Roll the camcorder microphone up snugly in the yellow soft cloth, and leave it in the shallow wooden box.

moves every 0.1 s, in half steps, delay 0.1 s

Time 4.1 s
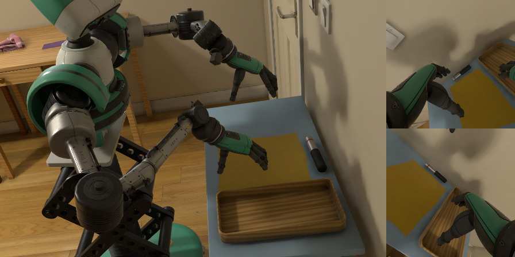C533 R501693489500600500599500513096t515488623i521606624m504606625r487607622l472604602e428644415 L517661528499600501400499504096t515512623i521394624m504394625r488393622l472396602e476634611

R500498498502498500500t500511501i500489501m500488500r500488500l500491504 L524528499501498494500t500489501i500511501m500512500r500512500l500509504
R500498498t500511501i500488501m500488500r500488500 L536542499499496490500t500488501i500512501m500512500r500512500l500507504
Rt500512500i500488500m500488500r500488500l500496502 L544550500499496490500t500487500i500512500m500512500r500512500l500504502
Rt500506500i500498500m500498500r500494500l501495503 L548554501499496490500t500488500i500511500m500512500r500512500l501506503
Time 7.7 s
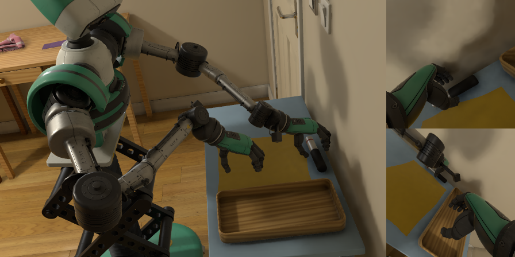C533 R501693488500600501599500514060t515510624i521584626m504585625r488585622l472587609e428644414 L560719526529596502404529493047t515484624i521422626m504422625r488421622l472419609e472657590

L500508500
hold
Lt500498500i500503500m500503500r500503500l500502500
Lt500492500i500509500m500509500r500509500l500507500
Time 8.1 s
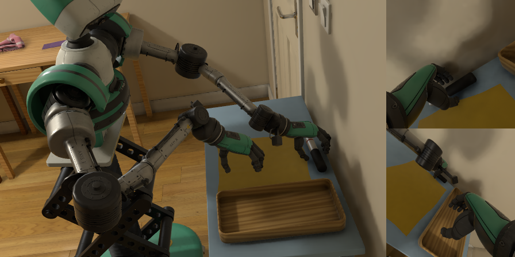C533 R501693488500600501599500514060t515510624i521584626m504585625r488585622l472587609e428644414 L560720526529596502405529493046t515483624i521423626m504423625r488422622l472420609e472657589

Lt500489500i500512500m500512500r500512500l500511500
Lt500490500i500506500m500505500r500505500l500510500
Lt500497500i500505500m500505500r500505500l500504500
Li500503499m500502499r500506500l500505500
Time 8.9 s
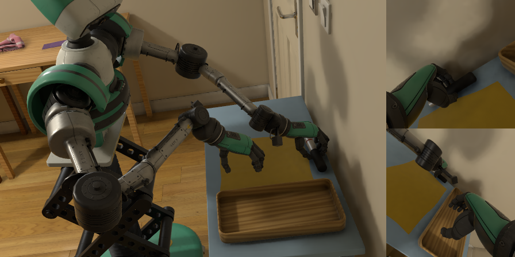C533 R501693488500600501599500514060t515510624i521584626m504585625r488585622l472587609e428644414 L561721526529596502405529493025t515474624i521434625m504434625r487437622l472437609e472657589

L498468500
L490458501
L477458503
L471468504
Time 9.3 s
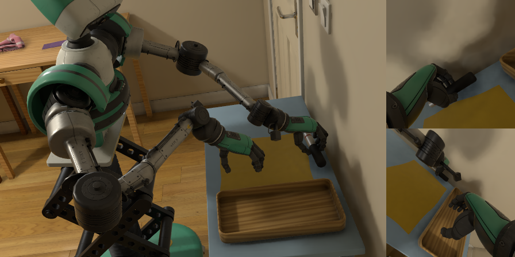C533 R501693488500600501599500514060t515510624i521584626m504585625r488585622l472587609e428644414 L559713526529596502405529493025t515474624i521435625m504434625r487437622l472437609e473655593

L469478504
L479488503
hold
L498500500
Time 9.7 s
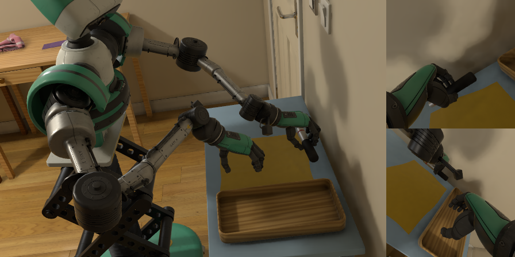C533 R501693488500600501599500514060t515510624i521584626m504585625r488585622l472587609e428644414 L554710527529596502405529493025t515474624i521435625m504434625r487437622l472437609e473655597

hold
hold
hold
L476498501500502502500e500494514
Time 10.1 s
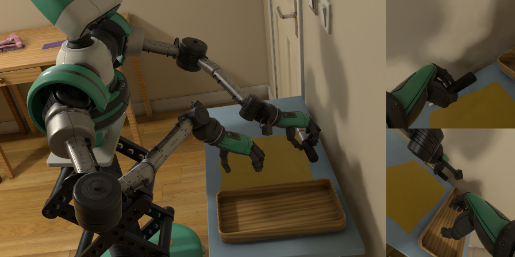C533 R501693488500600501599500514060t515510624i521584626m504585625r488585622l472587609e428644414 L554711527529596502405529493025t515474624i521435625m504434625r487437622l472437609e473655597

L449498503499504506500e498496530
L420498507501504510500e494500546
L402500509500506512500e489506551
L390500509500508514500e487506553
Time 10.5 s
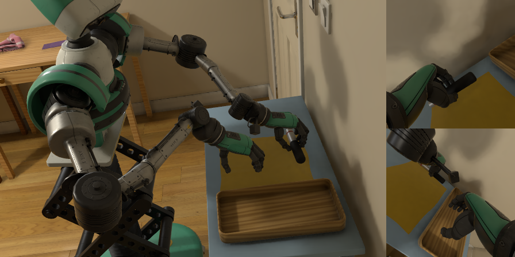C533 R501693488500600501599500514060t515510624i521584626m504585625r488585622l472587609e428644414 L540710528524597501403524497025t515474624i521435625m504434625r487438622l472437609e472655605

L390500509500508514500e483506548
L402508507500506514500e485506536
L421514505500504514500e487508524
L447526505e490512515
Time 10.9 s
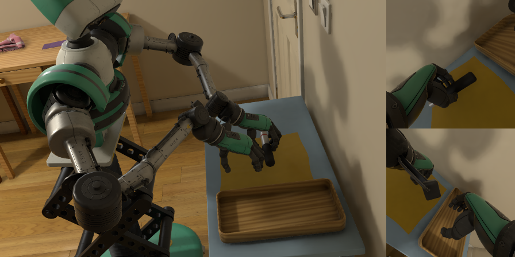C533 R501693488500600501599500514060t515510624i521584626m504585625r488585622l472587609e428644414 L520712529516599500401516501025t515474624i521435625m504434625r487438622l472437609e468656613

L469534502499502504500e491514505
L488540502t499485496i499508498r501503499
L494536501
L498524500
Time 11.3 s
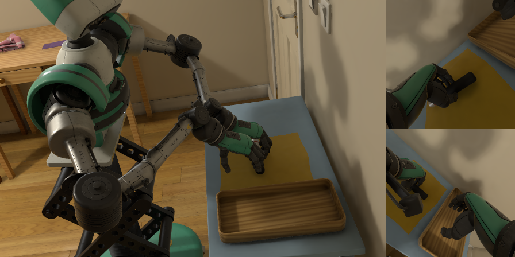C533 R501693488500600501599500514060t515510624i521584626m504585625r488585622l472587609e428644414 L516719530514599499401514502025t515474624i521435625m504434625r488438622l472437609e467659614

hold
hold
hold
Lt500489497i500506498m500502499r500502499
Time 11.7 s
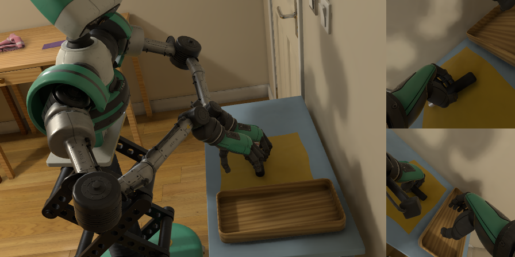C533 R501693488500600501599500514060t515510624i521584626m504585625r488585622l472587609e428644414 L516720529514599499401514502025t515474624i521435625m504434625r488438622l472437609e466660613

Lt500496500i500502500m500501500r500501500
Lt500501500i500499500m500499500r500499500l500499500
Lt500501500i500499500m500499500r500499500l500498500
Lt500502500i500498500m500498500r500498500l500497500
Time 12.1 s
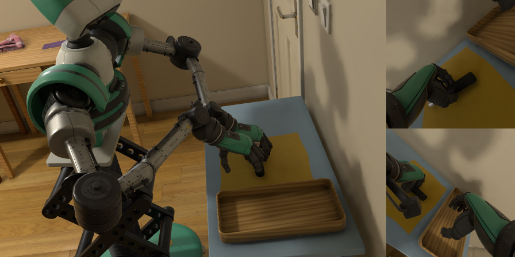C533 R501693488500600501599500514060t515510624i521584626m504585625r488585622l472587609e428644414 L516720529514599499401514502028t515476624i521433625m504433625r488436622l472436609e466660613

Lt500502500i500498500m500497500r500497500l500497500
Lt500505500i500493500m500494500r500494500l500493500
Lm500494500r500489500l500489500
Li500495500l500490500
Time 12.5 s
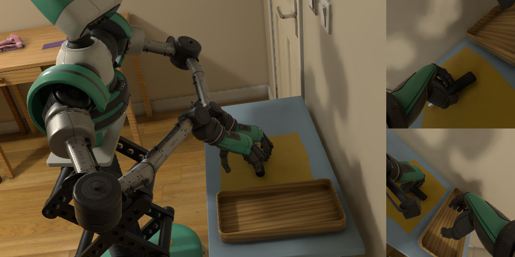C533 R501693488500600501599500514060t515510624i521584626m504585625r488585622l472587609e428644414 L516721529514599499401514502038t515480624i521427626m504427625r488429622l472428610e466660613

Lm500498500r500495500
R500502502 L500496500t500501500i500498500m500498500r500498500
R494516513500500498500 L500478500t500507500i500493500m500493500r500494500l500493500
R490530527 L497460504t500509500i500491500m500490500r500491500l501493500
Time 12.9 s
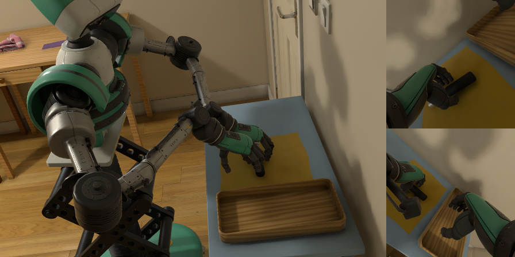C533 R501695490500600501599500514060t515510624i521584626m504585625r488585622l472587609e428645415 L516718529514599499401514502049t515485624i521421626m504421625r488421622l472418610e467659614

R487538535 L488454516500502502500t500508500
R487536535500500498500 L477460533501504504500l500496500
R487538535 L465478550501506506500m500499500e484478556
R487536535500500498500 L455496561501508508500e475480567
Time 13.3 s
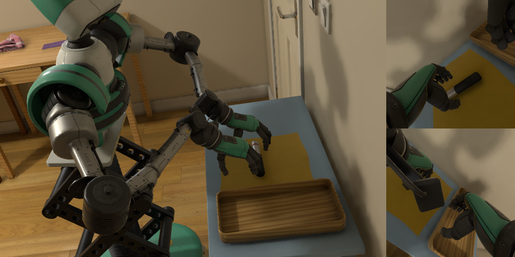C533 R499702496501600501599499514060t515510624i521584626m504585625r488585622l472587609e431650418 L512712535512599500401512504060t515491624i521416626m504415625r488415622l472413610e465656621

R487538535 L450506568501508508500e466482574
R487536535500500498500 L450506570501508508500
R490534529 L450504568501508508500
R491528525 L453506564501508510500
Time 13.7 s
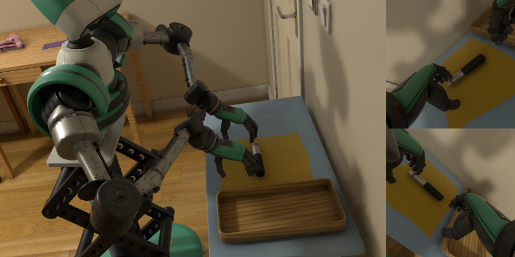C533 R497710503502600501599498514060t515510624i521584626m504585625r488585622l472587609e433657422 L502713549507600500401507510060t515491624i521416626m504415625r488415622l472413610e457652636

R491524521500500498500 L460506553501506508500
R493520519 L470504540499506506500
R496512512 L483500522
L495500509
